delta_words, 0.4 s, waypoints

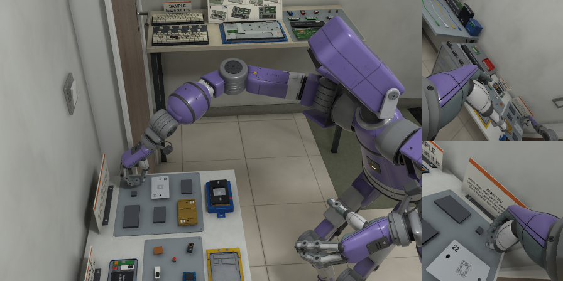R -247 994 1030, 0 100 0, -97 0 -24, 15, tips 15 32 125, 24 62 125, 6 62 125, -10 41 57. L 207 687 581, -65 31 69, 62 -31 72, 96, tips 15 12 123, 21 -106 124, 4 -106 125, -13 -107 122. Base. Camera 1029, 0 63 78, 100 1 0

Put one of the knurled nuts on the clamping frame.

R up 5 close 14t501518494i499491497m500492497r500501499 B500500500
